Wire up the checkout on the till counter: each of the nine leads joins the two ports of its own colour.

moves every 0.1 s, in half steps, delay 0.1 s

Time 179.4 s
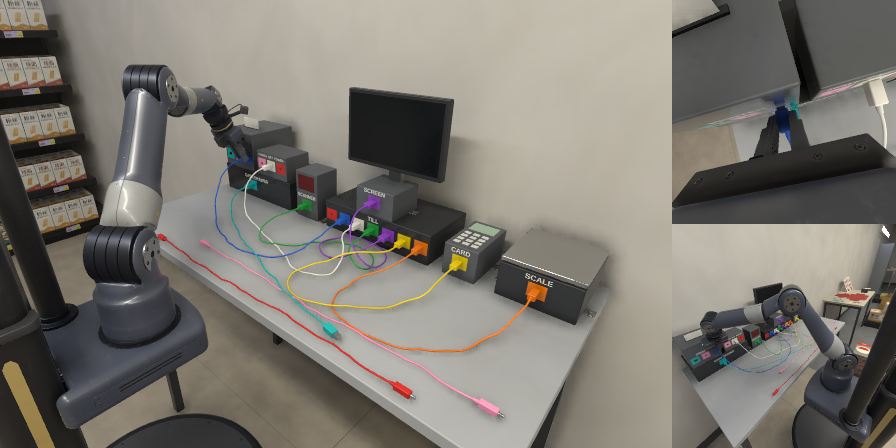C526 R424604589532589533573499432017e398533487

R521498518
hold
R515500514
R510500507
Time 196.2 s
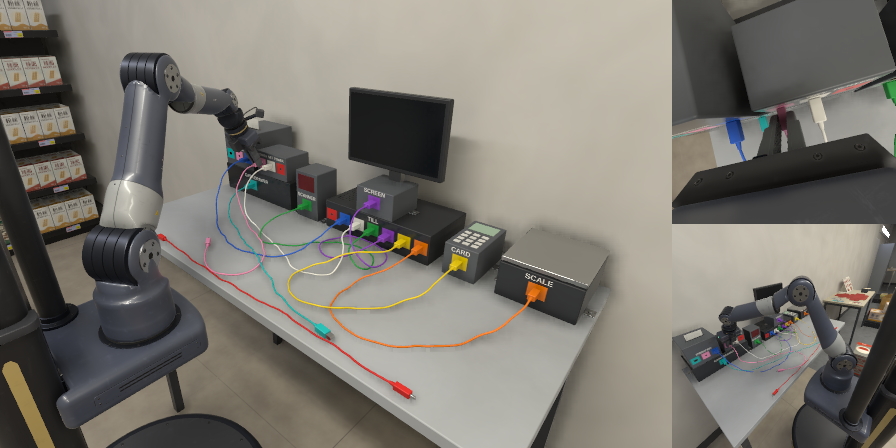C526 R437604576531589534574500432011e403526477

R500496493
hold
hold
R501496496500502497510
R502496497498502499511
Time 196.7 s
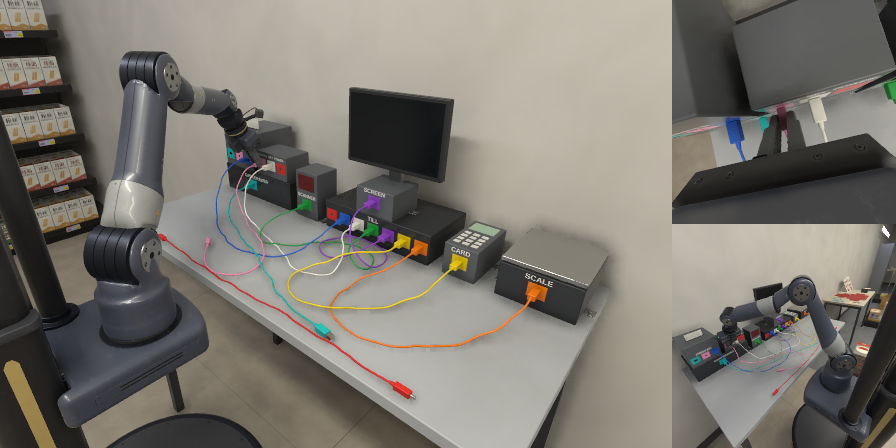C526 R437604576532588535574501432011e403526477

R502496497500500500500
hold
hold
R498496496
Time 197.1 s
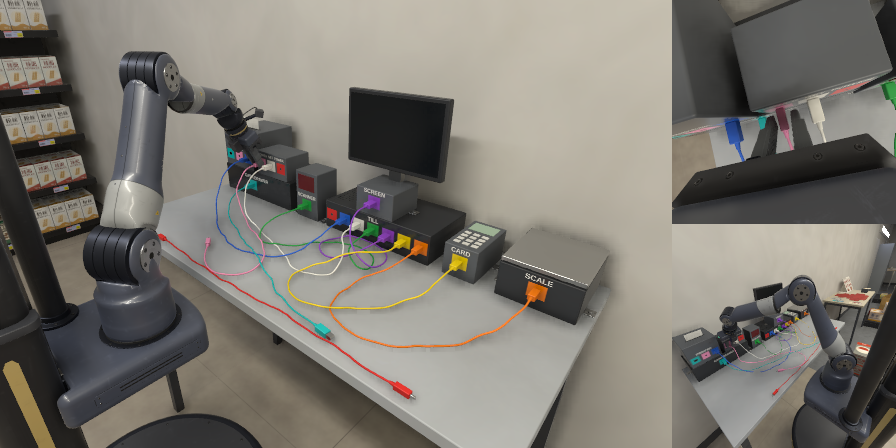C526 R438604576532588535573500432022e403526477

R493486492
R486472482
R472454461500496500500
R457444440500492500500
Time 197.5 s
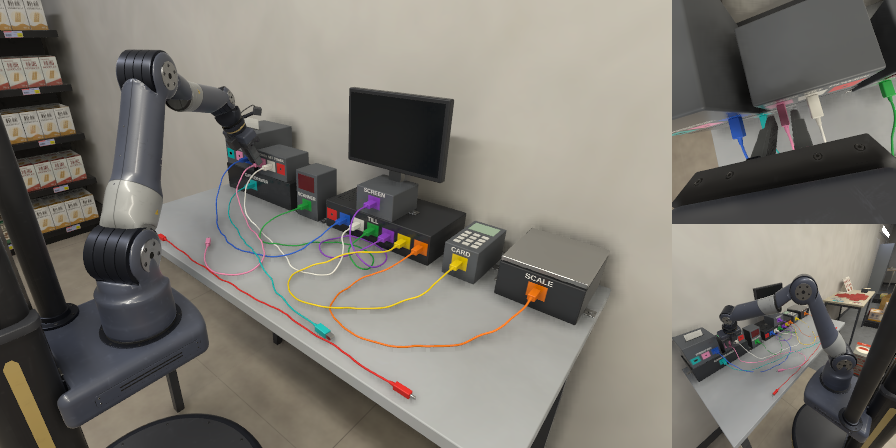C526 R436601574532588535573500432022e402524474

R448458420500484500500
R444480408500478500500
R448498403500474500500
R450510400499470502500
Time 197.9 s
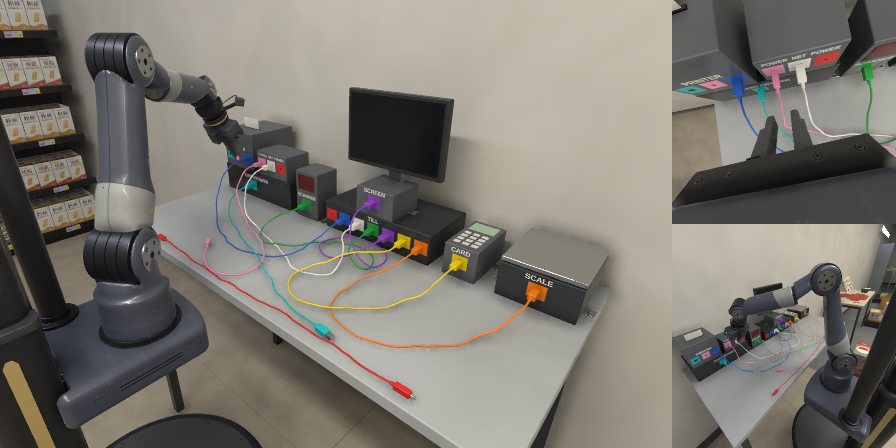C526 R425593559529588539581500441022e397516456

R458524400499470502500
R465534401499470502500
R472542401499468502500
R476548402499468502500
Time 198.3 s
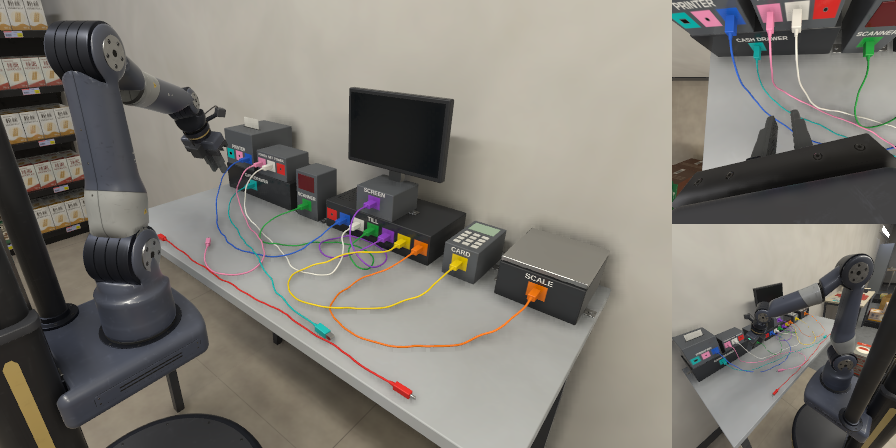C526 R414599534517588544593500464022e394512430

R480554404500468500500
R482558404500468500500
R489564409497466500500
R497568418497466500500
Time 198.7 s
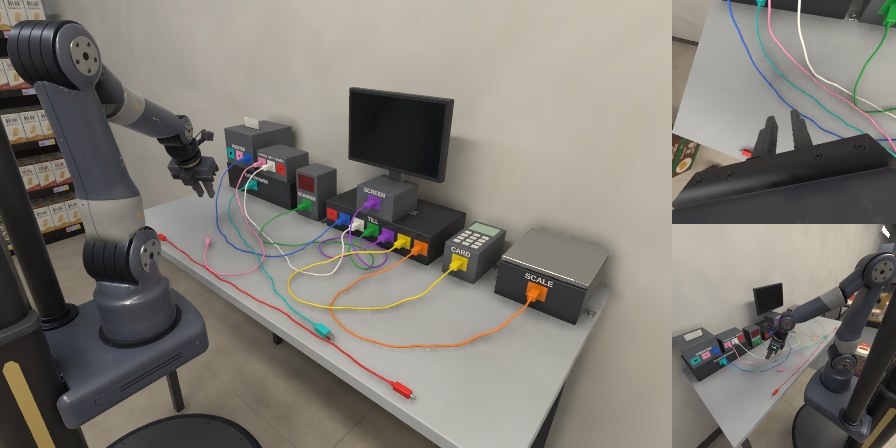C526 R410609516507588547599500484022e392512419

R506566439498470499500
R513560457500476500500
R511542476500484500500
R507522490498490499500
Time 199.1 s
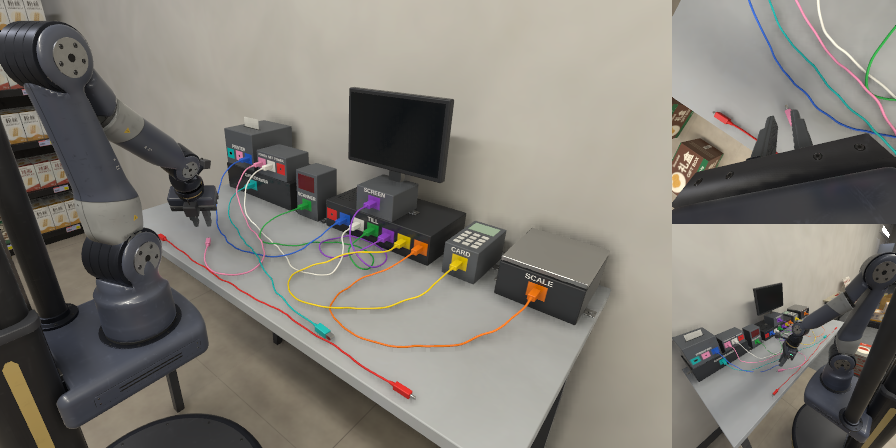C526 R410624502497588547600500506022e390512420

R505510496
hold
hold
R500500500
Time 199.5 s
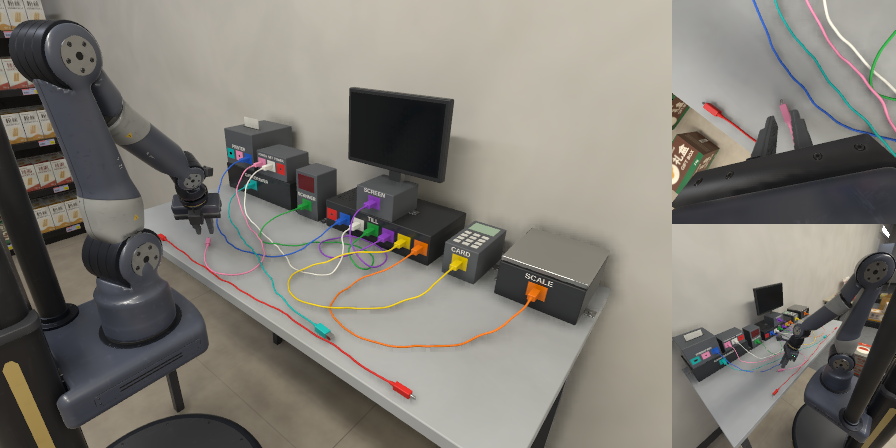C526 R411627501495588547599500511022e391512423

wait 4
R501500498
hold
R501500498
hold
R501500498
hold
R500508503500498500500
R501524508500492500500
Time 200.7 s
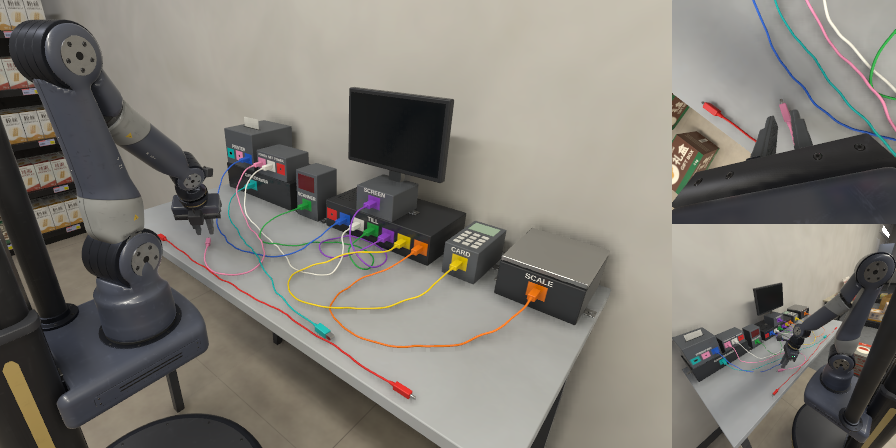C526 R411627501495588547599500511022e391512423

R500532513502490501500
R502530511502492501500
R500526507
R500522503
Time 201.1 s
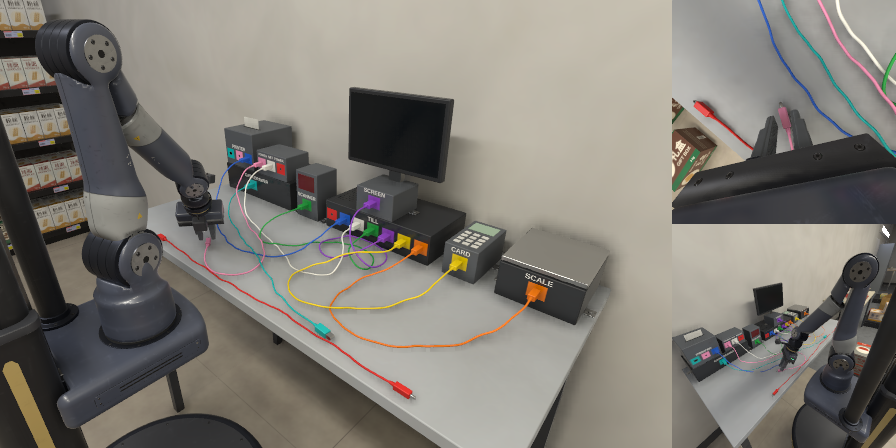C526 R411634503492588547599500517022e397512435

R500516500
hold
hold
R500500500
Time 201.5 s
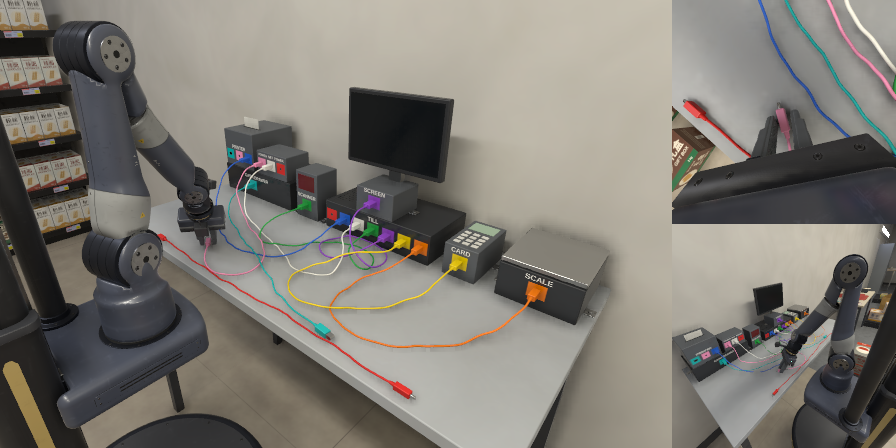C526 R411637504492588547599500517022e398512438

R500500500500500500478
hold
hold
hold
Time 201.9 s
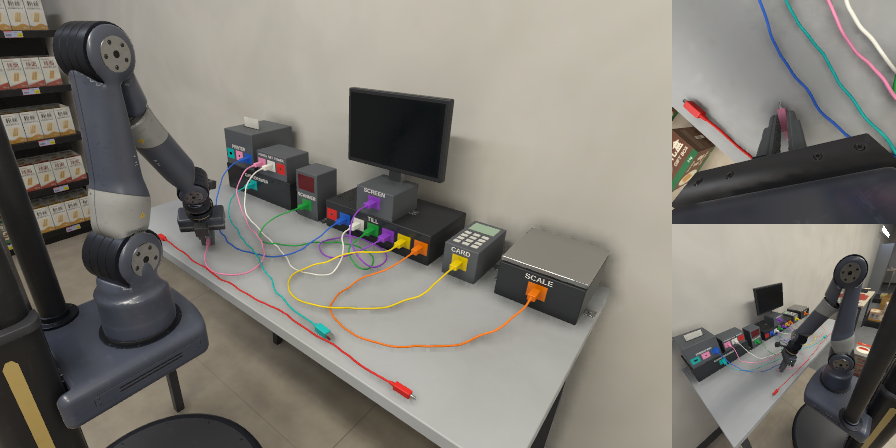C526 R411637504492588547599500517011e398512438

hold
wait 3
R500486500
R500468503500502500500
R498438516500510500500
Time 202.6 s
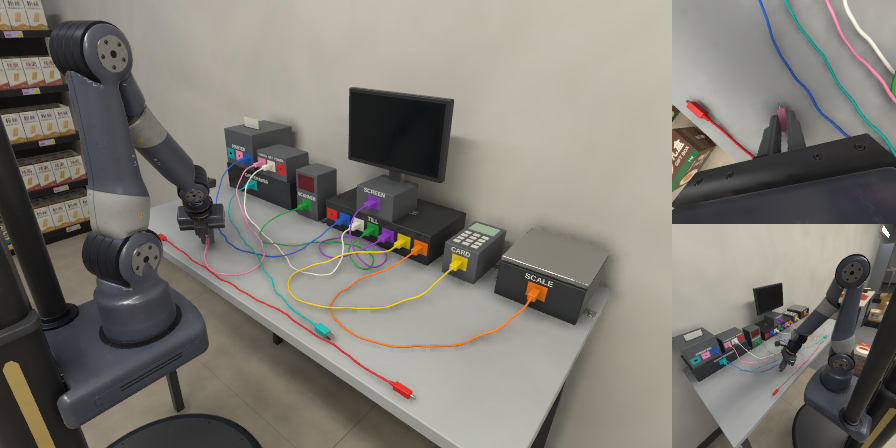C526 R411634504492588547599500517011e397512436

R497418533500518500500
R495420559500524500500
R496432582500530500500
R494438594500532500500
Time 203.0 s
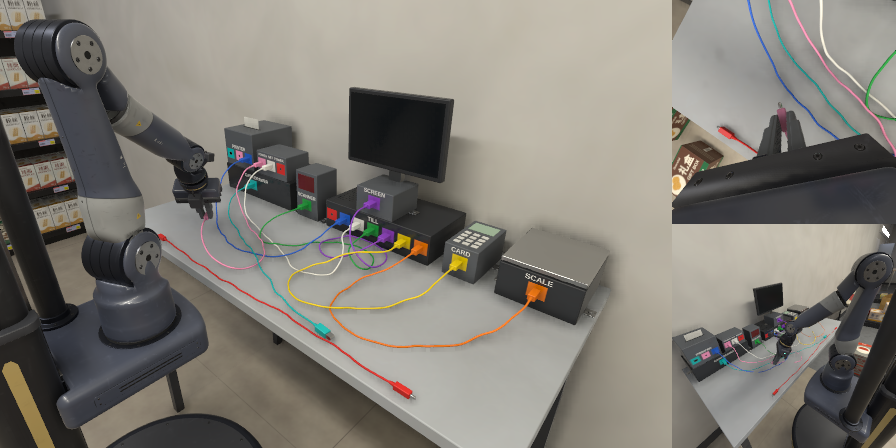C526 R410617516501588547600499499011e393512426

R493442595502532501500
R494444594502534501500
R493444595502534501500
R493444592502532501500
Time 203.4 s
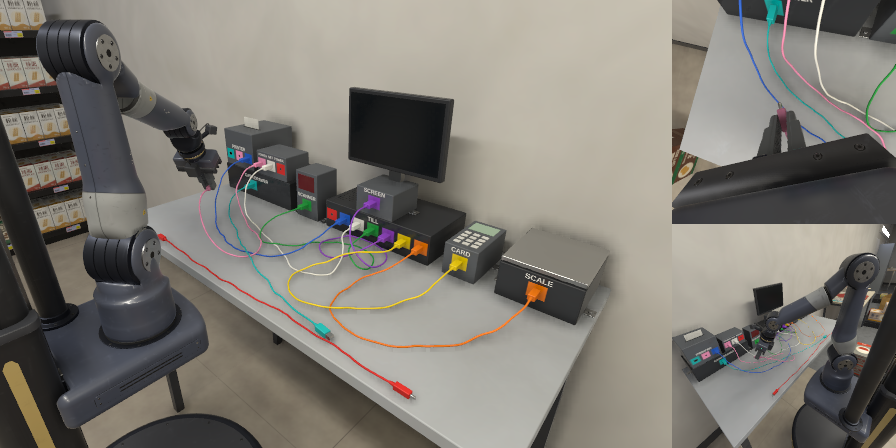C526 R409606534511588546597500478011e394512433

R493442595502532501500
R494444594500532500500
R496448595500532500500
R500456600502530501500
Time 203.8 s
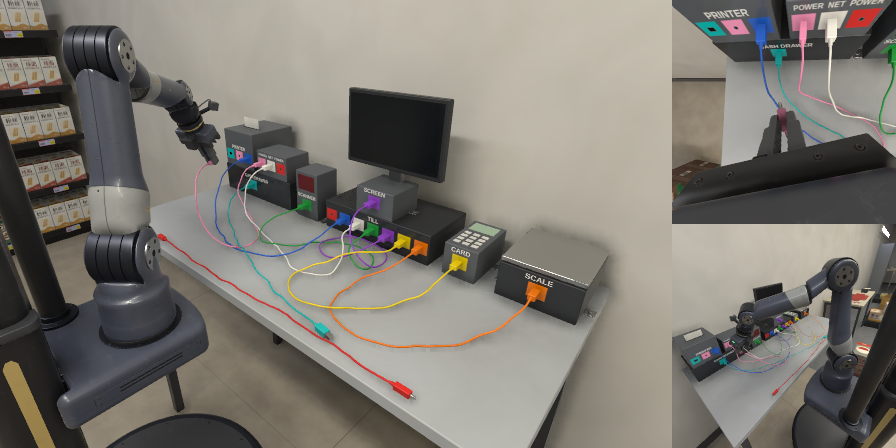C526 R408593555521589541589500455011e394514449

R504464604503526500500
R508474606501522498500
R510484606501520498500
R513492592503516500500
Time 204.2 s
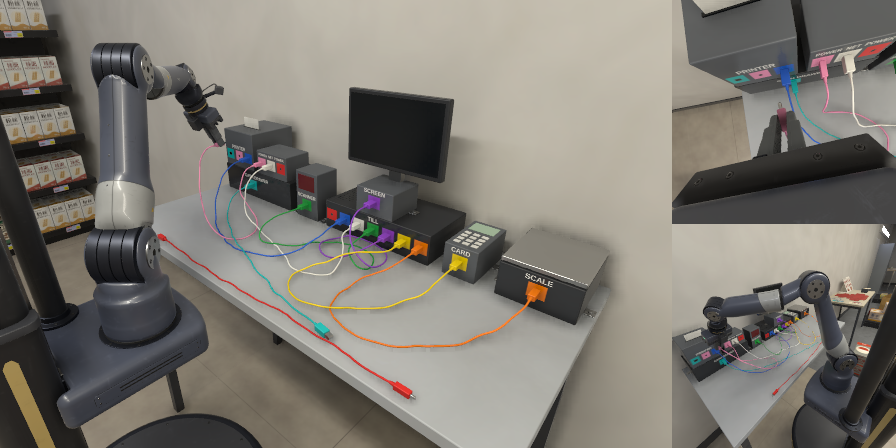C526 R409587581530589536577499437011e393525476

R512494574503512500500
R509494547502508501500
R505496524
R502496507
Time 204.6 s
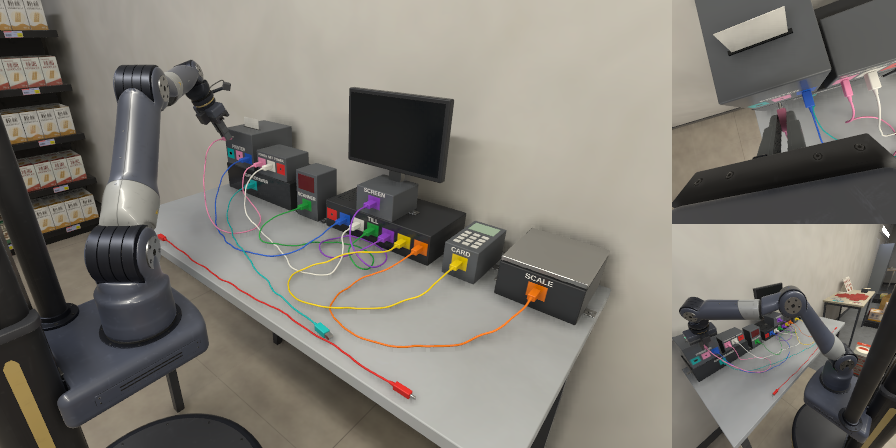C526 R411586593532589534573500432011e393533487

hold
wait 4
R500496497
hold
hold
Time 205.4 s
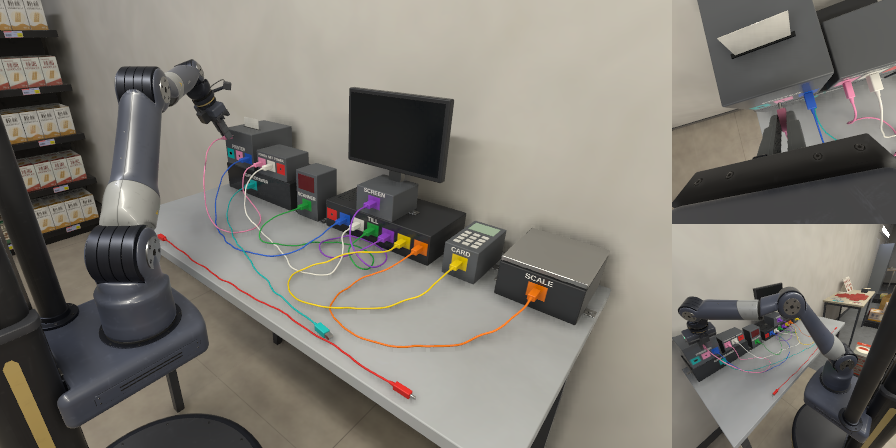C526 R411586593532588534573500432011e393534488

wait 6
R501518496501500498500
R501542496
R500560497
R500566497
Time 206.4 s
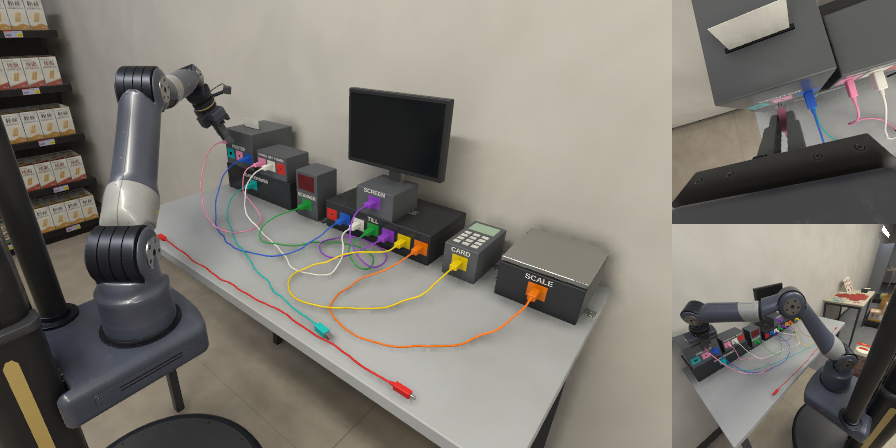C526 R411590593532588535573500432011e393534488

R501558498501500498500
R503538500
R506518505
R513506510
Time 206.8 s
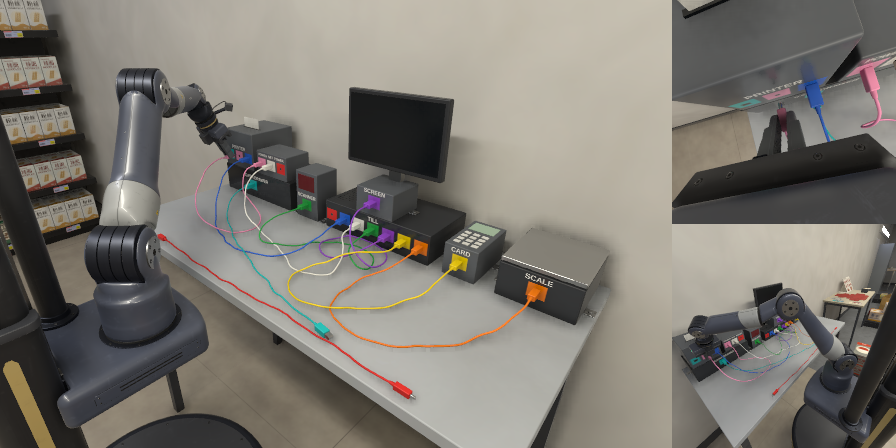C526 R411603593533588535573500432011e392535490

R513500510
R511498508
R512496511
R519498514
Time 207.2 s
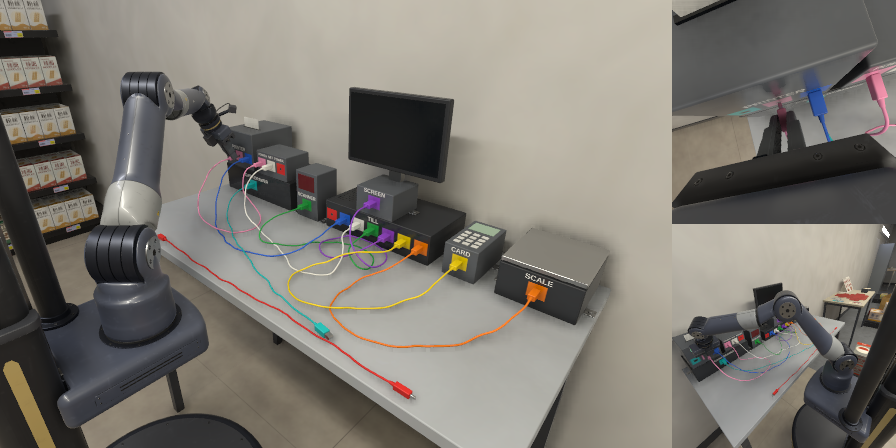C526 R414604596533588535573500432011e394538493

R521498518
R524498521
R520498517
hold
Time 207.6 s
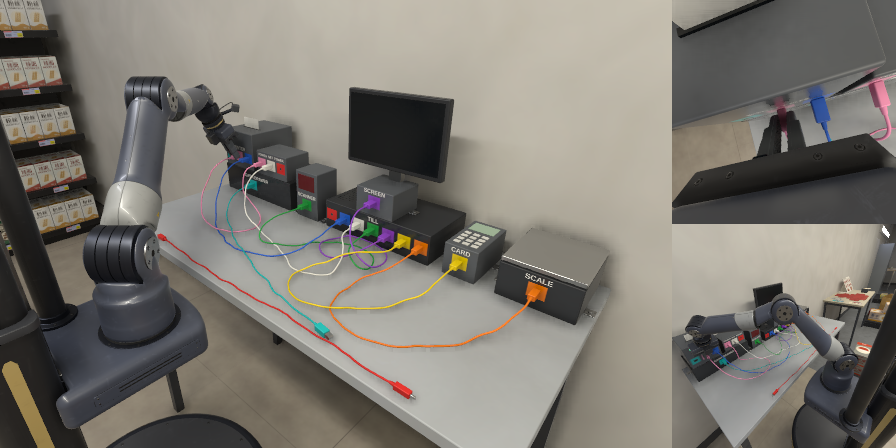C526 R415604598532589533573499432011e394540495

R514498511
R511498506
R504498498
R500498493
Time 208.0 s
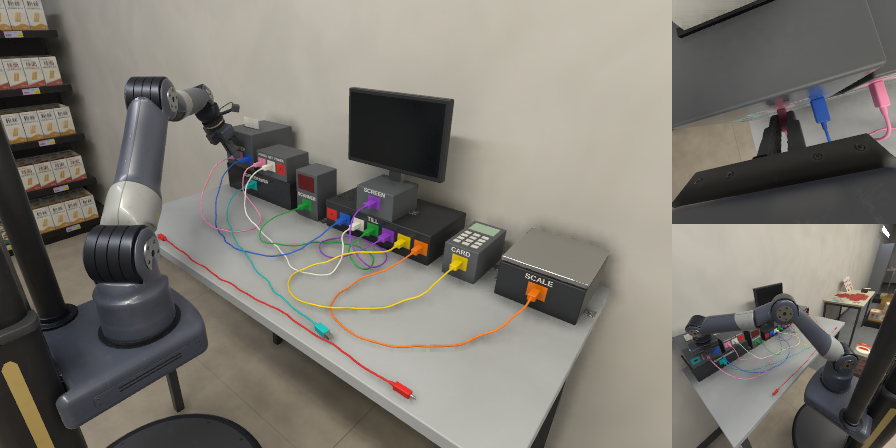C526 R415604598532589534573500432011e394540494

R499498492
hold
hold
R502498494500500500510
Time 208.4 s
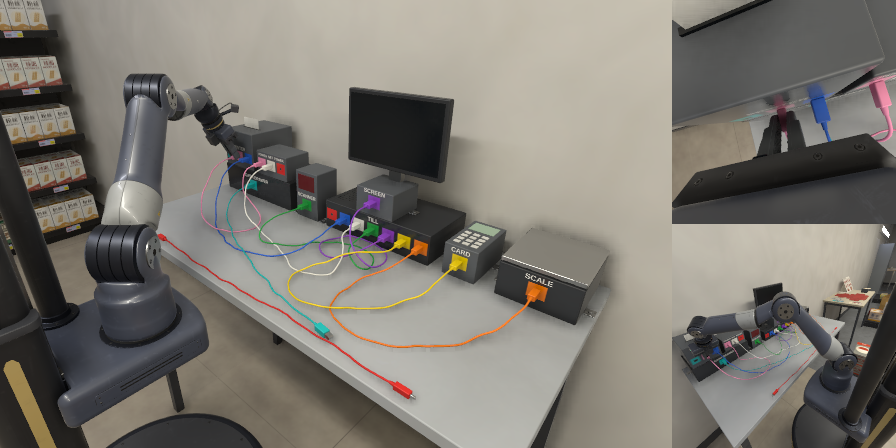C526 R415604598533588536573500432011e394538493

R501498496500500500511
hold
R501496498
R501498498
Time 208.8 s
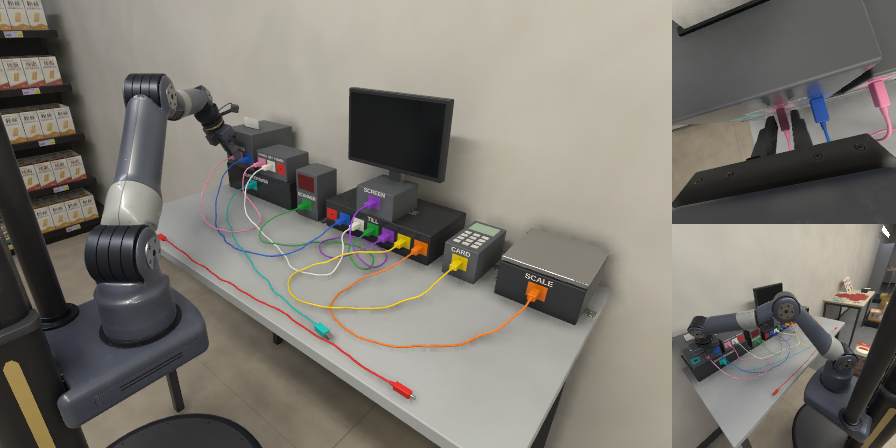C526 R415604597533588536574500432022e394538493

R500498497
R498492493
R492482487
R479460469500502500500
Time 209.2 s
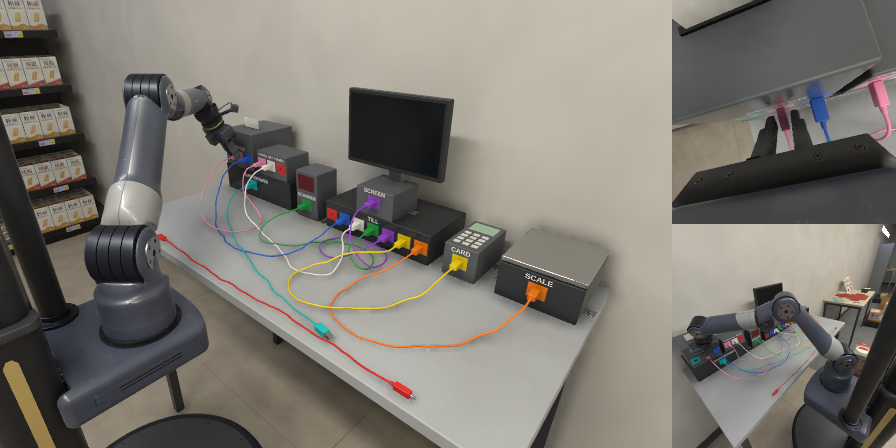C526 R414603597533588536574500432022e394537492

R466442449500504500503
R459450424500510500500
R460472404500516500500
R464488395500518500500
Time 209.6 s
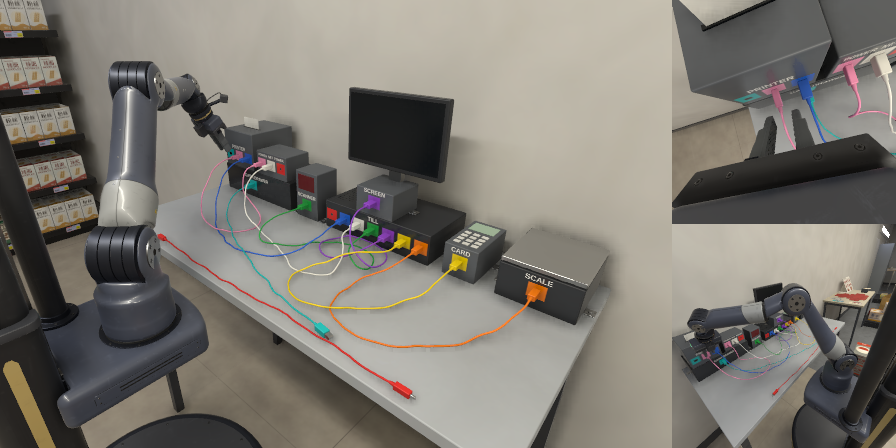C526 R407594584535587534570500428025e390527479

R472498388499522502500
R491504386497524500500
R510508387498526499500
R529510389500528500500
